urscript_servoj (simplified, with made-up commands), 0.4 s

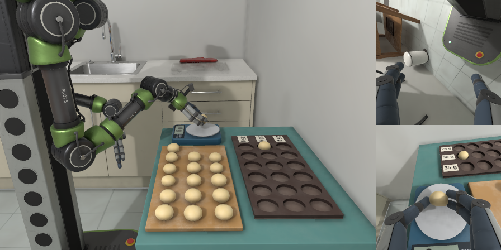R joints -41 -5 124 3 -59 116, 498 49 930, 76 -6 -65, -7 -100 0, 29, tips 0 -23 145, 12 23 146, -12 23 146. L joints -4 -52 126 0 -74 -71, 147 129 713, 16 -63 -76, -19 74 -65, 126, tips 0 75 145, 12 -74 147, -12 -74 147. Torso joints 577. Base. Camera 383 -1051 1351, 5 93 -38, 100 -6 -2
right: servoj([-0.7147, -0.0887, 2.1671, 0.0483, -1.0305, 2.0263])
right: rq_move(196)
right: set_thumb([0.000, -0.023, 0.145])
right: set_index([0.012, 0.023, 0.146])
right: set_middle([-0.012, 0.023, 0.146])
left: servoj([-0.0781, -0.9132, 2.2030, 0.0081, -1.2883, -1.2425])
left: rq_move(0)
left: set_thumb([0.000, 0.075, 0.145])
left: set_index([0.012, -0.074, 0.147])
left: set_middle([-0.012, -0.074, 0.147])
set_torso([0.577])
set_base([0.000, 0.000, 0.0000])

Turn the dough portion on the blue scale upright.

right: servoj([-0.8084, -0.2162, 2.0612, -0.2778, -0.5710, 2.0850])
right: rq_move(228)
right: set_thumb([0.000, -0.020, 0.144])
right: set_index([0.012, 0.018, 0.145])
right: set_middle([-0.012, 0.018, 0.145])
set_base([0.000, 0.000, 0.0001])
